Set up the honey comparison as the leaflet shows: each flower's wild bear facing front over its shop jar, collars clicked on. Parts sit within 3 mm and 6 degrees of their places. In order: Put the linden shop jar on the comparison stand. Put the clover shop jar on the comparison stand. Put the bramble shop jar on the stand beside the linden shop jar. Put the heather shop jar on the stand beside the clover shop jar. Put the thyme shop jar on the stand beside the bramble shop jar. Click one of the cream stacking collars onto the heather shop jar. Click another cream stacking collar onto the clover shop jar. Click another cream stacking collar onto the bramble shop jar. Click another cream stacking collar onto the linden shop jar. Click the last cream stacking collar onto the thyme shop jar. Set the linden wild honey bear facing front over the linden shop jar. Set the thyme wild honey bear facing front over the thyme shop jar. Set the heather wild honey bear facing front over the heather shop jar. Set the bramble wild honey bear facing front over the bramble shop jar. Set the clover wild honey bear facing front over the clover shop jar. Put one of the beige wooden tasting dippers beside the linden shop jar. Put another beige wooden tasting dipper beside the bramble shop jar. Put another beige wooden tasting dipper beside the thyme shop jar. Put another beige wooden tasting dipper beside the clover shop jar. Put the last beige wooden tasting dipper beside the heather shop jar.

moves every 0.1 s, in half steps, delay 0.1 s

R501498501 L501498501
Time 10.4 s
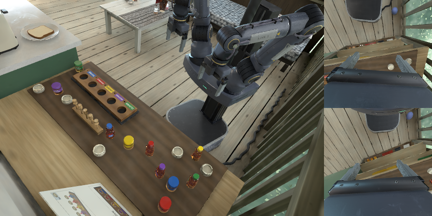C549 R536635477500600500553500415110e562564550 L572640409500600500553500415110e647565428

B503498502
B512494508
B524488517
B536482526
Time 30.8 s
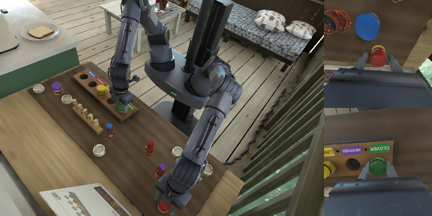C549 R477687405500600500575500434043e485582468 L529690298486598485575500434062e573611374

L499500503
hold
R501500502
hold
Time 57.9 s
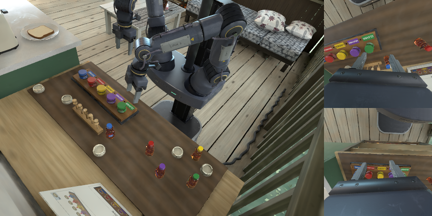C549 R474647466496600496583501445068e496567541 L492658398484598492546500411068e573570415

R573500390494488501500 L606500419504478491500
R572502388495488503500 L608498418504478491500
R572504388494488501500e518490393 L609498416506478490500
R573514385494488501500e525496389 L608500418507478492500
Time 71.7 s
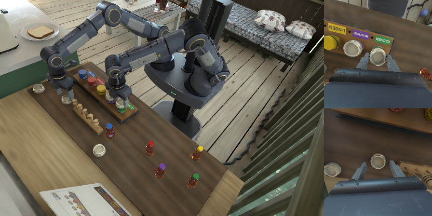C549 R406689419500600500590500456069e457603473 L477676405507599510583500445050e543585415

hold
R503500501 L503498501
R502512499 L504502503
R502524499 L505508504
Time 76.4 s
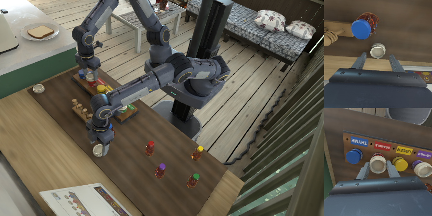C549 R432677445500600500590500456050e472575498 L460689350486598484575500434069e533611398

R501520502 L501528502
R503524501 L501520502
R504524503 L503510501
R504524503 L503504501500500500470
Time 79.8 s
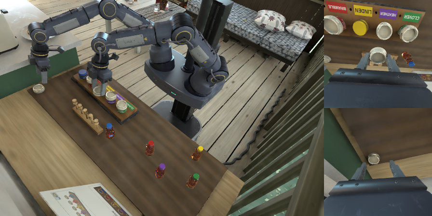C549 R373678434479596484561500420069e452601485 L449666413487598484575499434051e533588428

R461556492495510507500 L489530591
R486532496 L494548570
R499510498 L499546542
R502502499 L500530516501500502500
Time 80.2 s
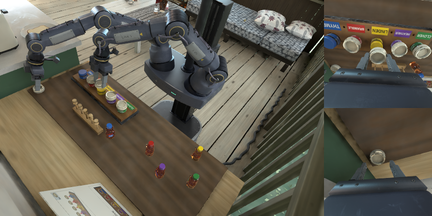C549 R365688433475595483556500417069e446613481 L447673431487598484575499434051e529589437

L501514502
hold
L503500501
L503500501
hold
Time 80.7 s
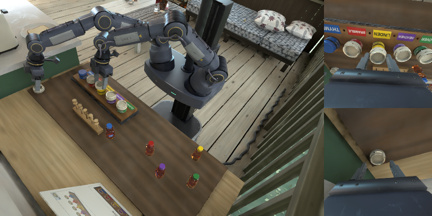C549 R365688433474595483556500417069e446614481 L447676431486598484575500434051e528590438

hold
R504510503 L504502500
R504522503 L505506502
R503528501 L503514501
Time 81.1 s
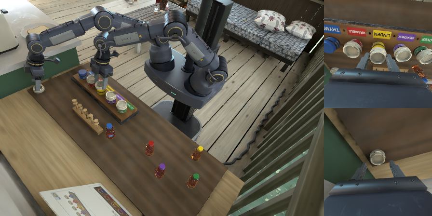C549 R365689433474595483556500417069e446614481 L447676432486598484575500434051e528591438

R504522500 L503520501
R503512501 L504524500
R503506501500500500470 L504524500
R503502501 L504526500
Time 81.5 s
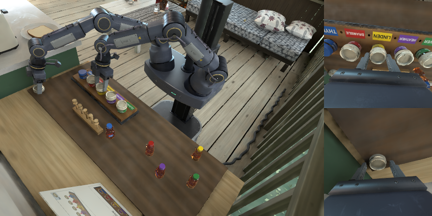C549 R365694433474595483556500417069e445616481 L447680432486598484575500434051e527591438

L504532500
R502500499 L505532502
L505526502
L505510502
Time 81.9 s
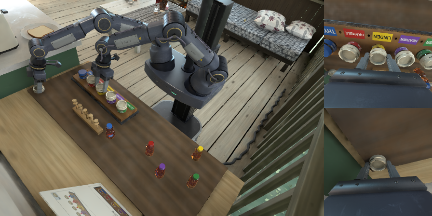C549 R365694433475595483556500417051e445617481 L447681432485598484575500434052e527592439

L505498502501502497510
L505494502
L503490501
hold
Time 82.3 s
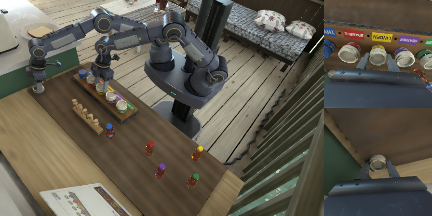C549 R365694433475595483556500417051e445616481 L447682432486598484575500434051e527592439

hold
hold
hold
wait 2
R503494501 L503480501
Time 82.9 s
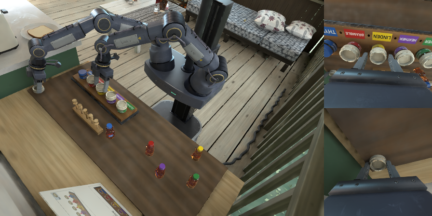C549 R365694433475595483556500417051e445616481 L447681432486598484575500434061e527592438

R504488500 L504460500
R512470505 L511440496501498502500
R525452511 L523434487500496500489
R550438524 L550452467502494499500
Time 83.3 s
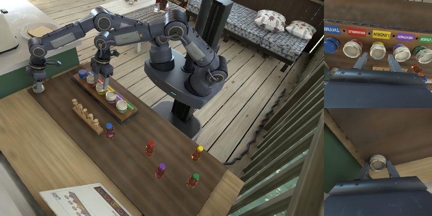C549 R366692433475595483556500417051e446614481 L447674431486598484575500434061e530589438

R581436537 L577478450502490499500
R600436547 L600496432502488499500
R607438552 L608498427502486499500
R608448554 L614500422503486496500
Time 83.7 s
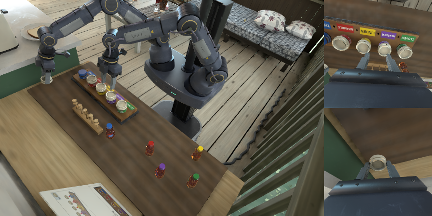C549 R377682438474595482556500417051e456593489 L458668424487598484578500438050e541579433

R607464552 L612500425503486496500
R608480554 L615500423503486498500
R607492552 L615498423502486499500
R591500543 L610498426502486499500
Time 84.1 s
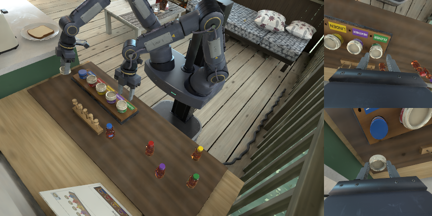C549 R401672451474595482556500417051e470576501 L484668406490598485585500447050e557571426

R575508536 L614500424503486496500
R547514522 L614500424503486496500
R522520511 L614498424502486499500
R506514503 L612498425502486499500
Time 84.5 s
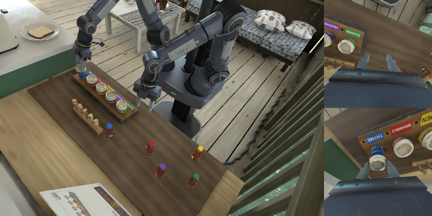C549 R416673457474595483556500417051e478570509 L504668393493599486589500454050e573567421

R501506502 L611498428503486498500
R500500500 L612500425503486498500
L612500425502486499500
L610500426501486497500
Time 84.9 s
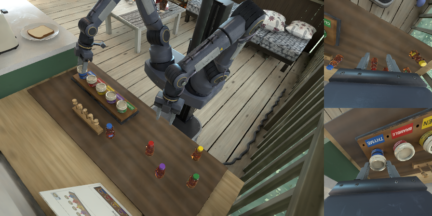C549 R417676458475595483556500417051e478570508 L530668375495599488594501465050e587566418

L611498428501486497500
L608498427502486499500
L605498429502486499500
L590502440502488499500
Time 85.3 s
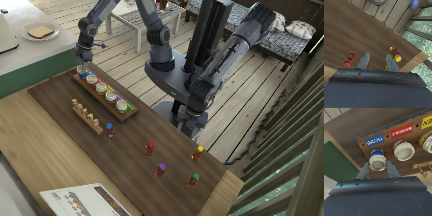C549 R417676458475595483556500417051e478570508 L549668362497599488596500473050e596567417

L566508458502492499500
L539514476
L516518491499498498500
L503512501
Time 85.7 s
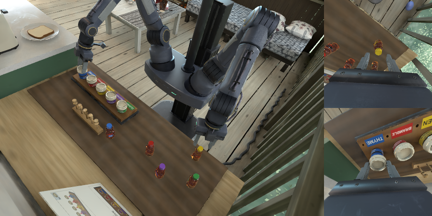C549 R417676458475595483556500417051e478570508 L566669350498599490598500480050e597568414

hold
hold
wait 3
L498500501
hold
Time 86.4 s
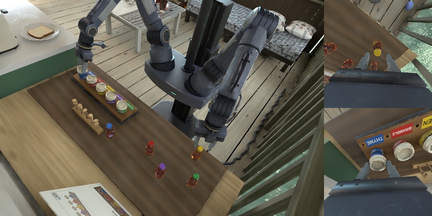C549 R417676458475595483556500417051e478570508 L567671350498599490598499481050e597568414

hold
hold
R501502502 L499510503500500500488
R499508503 L498520505
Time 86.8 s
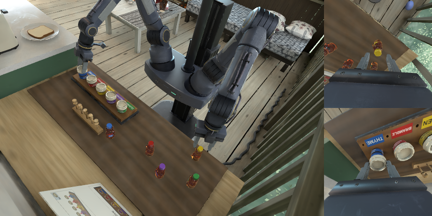C549 R417676458475595483556500417051e478570508 L566672350498599489598499480050e596568413

R499516503 L498524505
R501522502 L501520502
R504524503 L501514502
R502524503 L501506502501500502479
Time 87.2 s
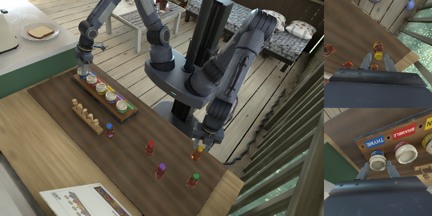C549 R417680458475595483556500417051e476571506 L566676350499599490598499480038e595569411

R503526505
R505532504 L500500500
R505532504
R505524504
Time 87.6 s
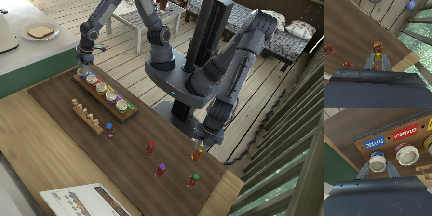C549 R416681458473595482556500417050e475572505 L566677350498599490598500481022e594569411

R504510503 L498500501499500498494
R502496503503500496510
R502492503
R501488502
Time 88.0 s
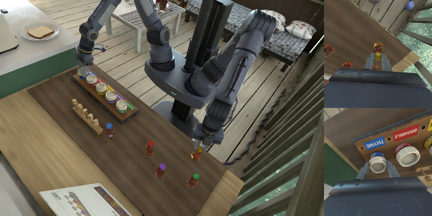C549 R417681458475595483556500417051e475572505 L566677350499599490598499481022e594569411

R503490501
hold
L501500502
hold
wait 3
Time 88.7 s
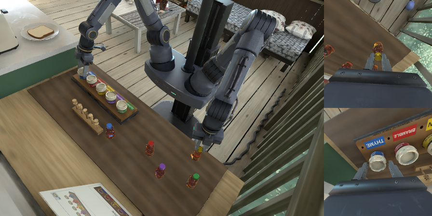C549 R417680458475595483556500417061e476572506 L566677350499599490598499481022e594569411

hold
R499500503
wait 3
R503480501 L501496502
R501458502500500500489 L499488503
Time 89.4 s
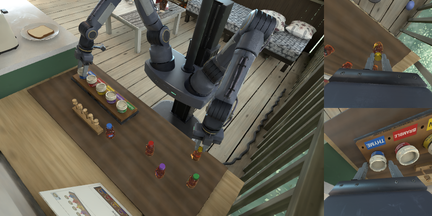C549 R416680458475595483556500417061e476572506 L566677350499599490598499481022e594569411

R491430508502504499500 L494470506498502501500
R477410516503510494500 L485454513498506501500
R450412533507522484500 L458444531500514500500
R425430547511532478500 L429438549500522500500
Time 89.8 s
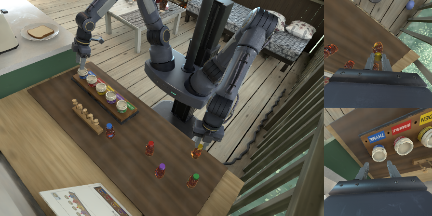C549 R414668459476596485553500415050e480569511 L564672351498599489598500479022e596568414

R424462548511532478500 L404436566500530500500
R438486540510526481500 L393438574500536500500
R465502524506514490500 L392444577500536500500
R485504511503506496500 L390450578501536502500
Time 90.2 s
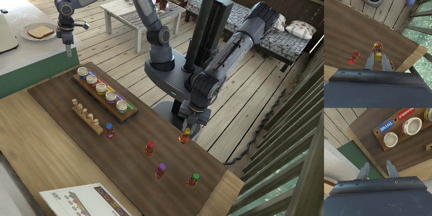C549 R400658468488599495535500406050e472574506 L547659363496599490592499460022e598566420

L392468577503534501500
L391484575503536501500
L387494577500536500500
L390498578498536501500
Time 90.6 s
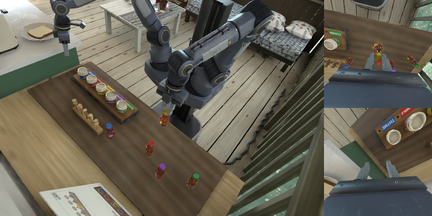C549 R398659469490599497532500405050e471575505 L524652379494599492579500438022e591565420

L390500578501536502500
L394498576501536502500
L392498577501536502500
L392498577500536500500
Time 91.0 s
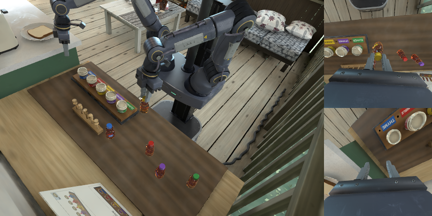C549 R398659469490599497533500405050e471575505 L501652395492599494561500420022e577567419

L391500575500534500500
L393500574501536502500
L392498577499536503500
L394498576499536503500
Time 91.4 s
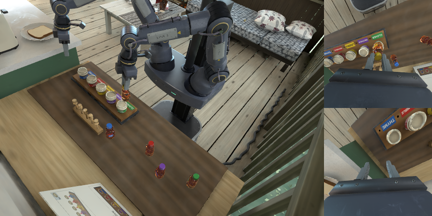C549 R398659469490599497533500405050e471575505 L481652408492600495542499409022e559572421

L394498576501534502500
L396500572501534502500
L415502562500528500500
L439506546498522501500
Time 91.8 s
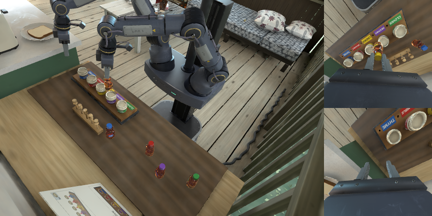C549 R398659469490599497533500405050e471575505 L456652426490600499514500401022e539583426

L466512526499512503500
L489518509
hold
hold
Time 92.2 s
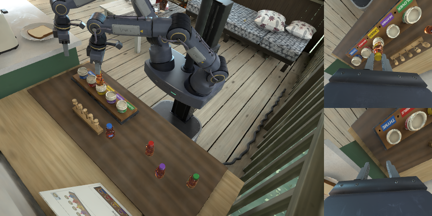C549 R398659469490599497533500405050e471575505 L447655432490599499504499400022e531589430

hold
L503498501
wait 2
L504498500
R503496498
hold
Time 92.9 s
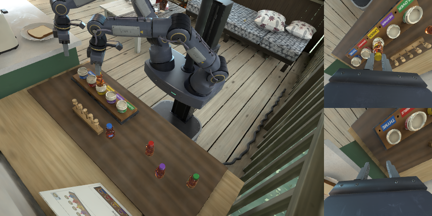C549 R398659469490599497533500405050e471575505 L447656432490599499504500400022e531589430

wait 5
L504500500
L506504499
L506508499
L504510500
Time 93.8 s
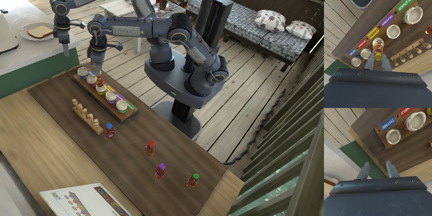C549 R398659469490599497533500405050e471575505 L447656432489599499504500400022e532589430

L503510501
L502508499
L503506498
L504504500
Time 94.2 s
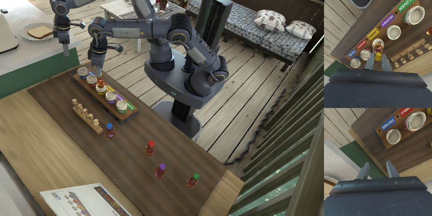C549 R398659469490599497533500405050e471575505 L447658432490599499504500400022e531589429

L503502501500500500513
L503502501
hold
hold
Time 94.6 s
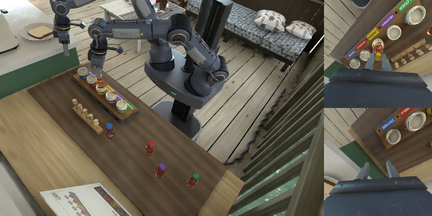C549 R398659469490599497533500405050e471575505 L447659432490599499504500400022e531590429

hold
hold
hold
hold
L503480501
